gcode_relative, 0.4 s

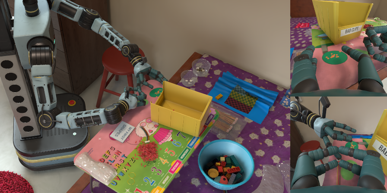R 490 -334 771, 65 72 -24, 75 -67 0, 0, tips 19 -7 108, 19 7 108, -19 9 109, -19 -9 109. L 560 -302 760, 35 -88 -33, -92 -38 3, 64, tips 19 14 131, 19 -66 131, -19 -66 131, -19 67 131. Camera 275 -1676 2259, 12 66 -75, 98 -18 0

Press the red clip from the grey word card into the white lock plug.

T1 G91 G1 X-0.1 Y0.2 Z-6.4 A0.0 B0.0 C0.0 S0.5
T2 G91 G1 X0.0 Y-0.1 Z0.0 A0.0 B0.0 C0.0 S64.2
